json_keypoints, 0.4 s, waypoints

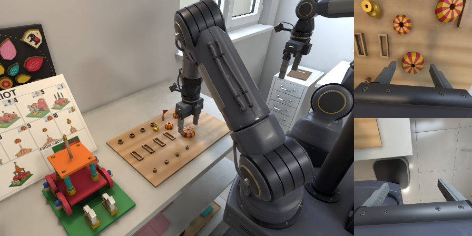R 251 -320 262, 0 0 -100, 0 -100 0, 110. L 462 11 48, 1 0 -100, -3 -100 0, 76. Base. Camera -23 580 600, 57 -59 -57, -71 -71 3
{"right": {"points": [250.6, -320.1, 382.4, 251.1, -255.0, 262.4, 251.1, -385.0, 262.3]}, "left": {"points": [461.0, 11.7, 168.3, 460.4, -36.6, 48.4, 462.9, 59.5, 48.2]}, "base": [0.0, 0.0, 0.000]}

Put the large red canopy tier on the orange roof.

{"right": {"points": [251.5, -319.0, 382.6, 251.4, -254.1, 262.5, 251.3, -384.1, 262.6]}, "left": {"points": [461.0, 11.7, 144.3, 460.4, -36.6, 24.4, 462.9, 59.5, 24.2]}, "base": [-0.1, 0.0, 0.000]}
